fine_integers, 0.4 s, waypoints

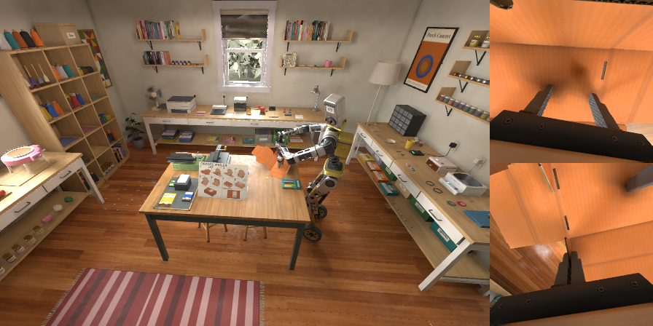R 545 -121 63, 3 -1 -100, -6 100 -1, 3. L 449 44 15, 0 0 -100, 12 99 0, 69. Base. Camera -4 1769 1234, 37 -74 -56, -89 -45 0
54522,-12097,6319,-939,31110,-126,274,44938,4362,1496,1912,31312,-55,6944,0,0,0

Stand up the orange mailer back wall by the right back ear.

50560,-12054,6023,-1092,30328,38,335,44987,4583,90,1681,31282,-35,6954,-8,5,2
